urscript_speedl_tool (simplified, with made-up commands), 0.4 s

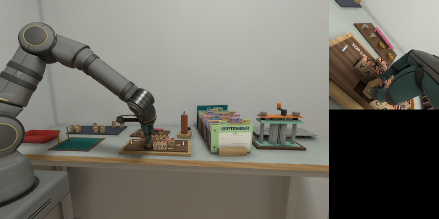R -66 238 658, 2 98 18, 12 -18 98, 6, tips 13 26 105, 13 52 106, 5 37 55. Base. Camera 292, 0 18 98, 100 2 0

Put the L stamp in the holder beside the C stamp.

speedl(in_tool([-0.013, -0.003, 0.008, 0.00, 0.00, 0.02]), a=5)
rq_move(255)
set_thumb([0.000, 0.000, 0.000])
set_index([0.000, 0.000, 0.000])
set_middle([0.000, 0.000, 0.000])
set_base([0.000, 0.000, 0.000])
